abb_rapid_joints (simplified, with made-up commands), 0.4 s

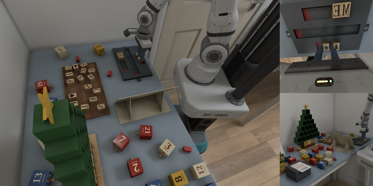R joints 20 14 140 0 26 143, 368 -114 44, 0 0 -100, 30 -95 0, 26. Torso joints 434. Base. Camera 463 564 601, -11 -60 -79, -99 4 11
MoveAbsJ [20.2,13.8,140.2,-0.5,25.9,142.6], v10, fine, tool0;
g_MoveTo 25.8;
Set_torso [433.8];
Set_base [0.0,0.0,0.0];

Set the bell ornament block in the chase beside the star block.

MoveAbsJ [16.6,12.8,133.8,-0.3,33.2,122.4], v150, fine, tool0;
